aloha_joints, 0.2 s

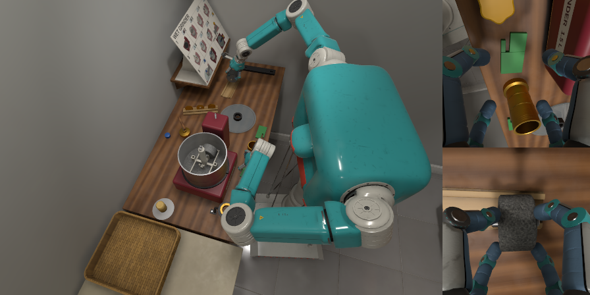R joints 25 93 -62 90 74 -40 169, 373 -655 929, 26 -22 -94, -86 -50 -12, 48, tips 0 -29 122, 33 0 123, 0 32 122, -31 0 123. L joints 70 15 -89 111 52 -77 -41, 287 -47 940, 16 -19 -97, 90 43 7, 73, tips 0 43 123, 43 0 123, 0 -43 123, -43 0 123. Torso joints 578. Base. Camera 343 433 1885, 7 -52 -85, -100 -5 -5
[1.219, 0.254, -1.546, 1.932, 0.910, -1.338, -0.718, 0.58, 0.000, 0.043, 0.123, 0.043, 0.000, 0.123, 0.000, -0.043, 0.123, -0.043, 0.000, 0.123, 0.444, 1.623, -1.076, 1.572, 1.291, -0.695, 2.946, 0.38, 0.000, -0.029, 0.122, 0.033, 0.000, 0.123, 0.000, 0.032, 0.122, -0.031, 0.000, 0.123, 0.578, 0.000, 0.000, 0.000]

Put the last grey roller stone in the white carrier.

[1.216, 0.202, -1.568, 1.845, 0.932, -1.307, -0.776, 0.58, 0.000, 0.044, 0.123, 0.044, 0.000, 0.123, 0.000, -0.044, 0.123, -0.044, 0.000, 0.123, 0.330, 1.600, -0.886, 1.676, 1.128, -0.829, 3.001, 0.27, 0.000, 0.003, 0.103, -0.014, 0.000, 0.091, 0.000, -0.014, 0.090, 0.014, 0.000, 0.090, 0.579, 0.000, 0.000, 0.000]
